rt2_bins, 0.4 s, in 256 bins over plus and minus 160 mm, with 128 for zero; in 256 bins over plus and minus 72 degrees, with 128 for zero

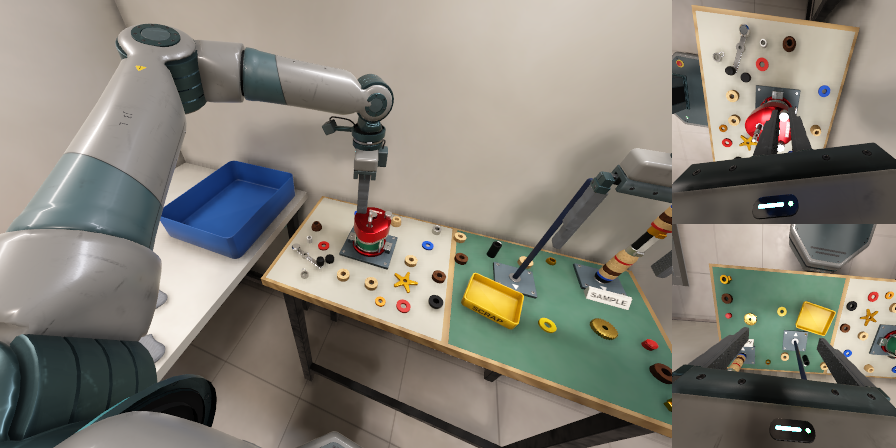R 585 -247 993, 0 0 -100, 0 100 0, 128. L 627 206 908, 0 0 -100, 95 32 1, 18. Base. Camera 131 36 1319, 66 33 -68, 44 -90 0

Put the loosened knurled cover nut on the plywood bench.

0 128 128 128 128 128 128 0 128 132 139 128 128 102 255 128 128 128
